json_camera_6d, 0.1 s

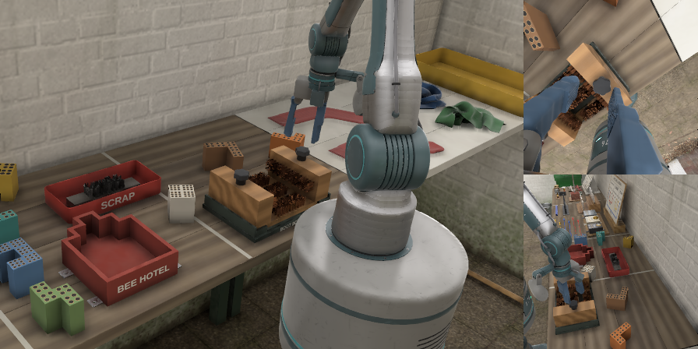R 126 -95 1584, -11 88 47, 98 19 -12, 50. Base. Camera 843, 11 -87 -48
{"arm": {"position": [0.126, -0.095, 1.584], "rotation": [0.192, -0.443, 0.876, 0.975, 0.187, -0.119], "gripper": 0.050}, "base": [0.000, 0.000, 0.000]}

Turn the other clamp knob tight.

{"arm": {"position": [0.130, -0.087, 1.593], "rotation": [0.046, -0.471, 0.881, 0.993, 0.117, 0.010], "gripper": 0.050}, "base": [0.000, 0.000, 0.000]}
